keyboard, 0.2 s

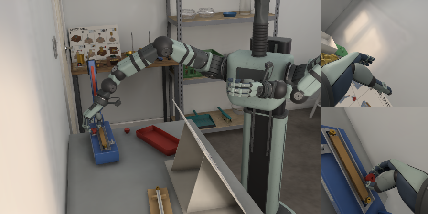R -318 674 1443, 0 100 0, -84 0 -54, 18, tips 14 22 104, 20 54 105, 4 53 105, -8 34 51. L 225 399 1191, -97 -17 19, 17 10 98, 81, tips 13 10 103, 18 -89 104, 3 -89 105, -11 -90 102. Base. Camera 755, -1 37 93, 100 4 0

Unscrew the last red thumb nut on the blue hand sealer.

R> q15 x15 thumb 0 1 0 ring 0 0 -1
